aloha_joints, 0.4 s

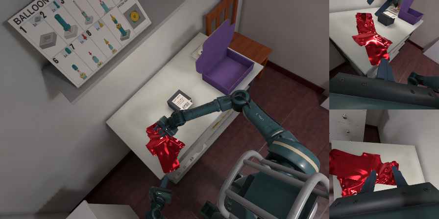R joints 81 23 -91 79 73 -43 -36, 614 8 158, 46 49 -74, 86 -1 52, 45. L joints -3 13 10 121 64 -84 130, 418 168 114, 44 -72 -53, -85 -52 0, 0. Torso joints 381. Base. Camera 162 118 1247, 43 -19 -88, -71 -67 -20
[-0.051, 0.233, 0.177, 2.106, 1.112, -1.460, 2.270, 0.00, 1.405, 0.405, -1.585, 1.386, 1.269, -0.745, -0.636, 0.41, 0.381, 0.000, 0.000, 0.000]

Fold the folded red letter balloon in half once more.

[-0.050, 0.233, 0.177, 2.105, 1.111, -1.460, 2.270, 0.00, 1.344, 0.563, -1.602, 1.885, 0.705, -0.842, -0.152, 0.41, 0.381, 0.000, 0.000, 0.000]
